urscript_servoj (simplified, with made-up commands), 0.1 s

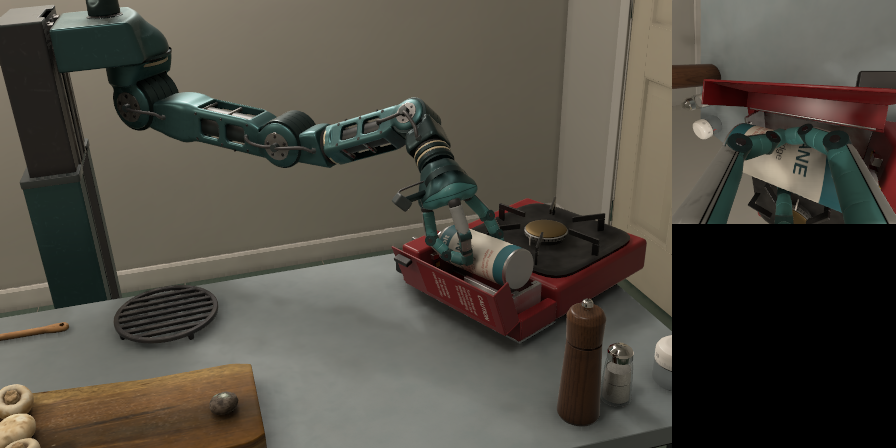R joints 41 76 34 -45 -65 -119, 558 -548 977, 17 -38 -91, 13 92 -37, 41, tips 0 -3 150, 8 4 147, -65 37 155. Torso joints 518. Camera 163 -1540 1547, 17 89 -43, 97 -22 -7
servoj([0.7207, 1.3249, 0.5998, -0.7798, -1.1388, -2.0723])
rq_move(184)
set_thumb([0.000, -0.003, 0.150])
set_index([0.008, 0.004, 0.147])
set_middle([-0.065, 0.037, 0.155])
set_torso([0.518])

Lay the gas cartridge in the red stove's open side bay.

servoj([0.7211, 1.3119, 0.6206, -0.7752, -1.1434, -2.0761])
rq_move(210)
set_thumb([0.000, 0.012, 0.140])
set_index([-0.005, -0.003, 0.138])
set_middle([-0.046, 0.026, 0.158])
